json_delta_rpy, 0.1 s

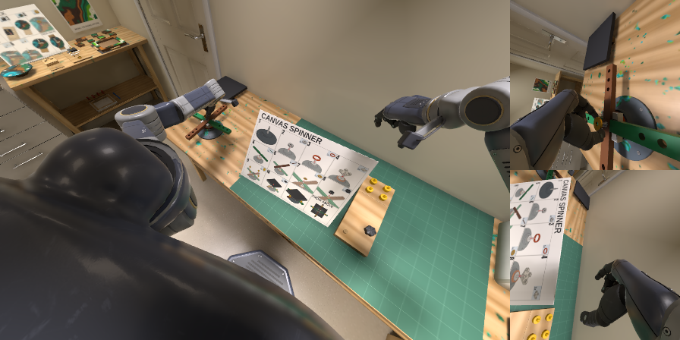R 582 -78 333, 34 -22 -92, 55 83 0, 47, tips 15 5 124, 14 89 125, 6 44 74, -10 40 66, -21 39 59. L 534 634 98, -27 31 -91, -75 -66 0, 13, tips 15 -26 124, 15 -65 126, 6 -44 67, -10 -42 60, -22 -40 54. Base. Head 34 57. Camera 92 41 676, 44 30 -84, 56 -83 0

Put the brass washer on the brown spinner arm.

{"left": {"position": {"x": 0.2, "y": -0.3, "z": -0.6}, "grip": 0.00}}
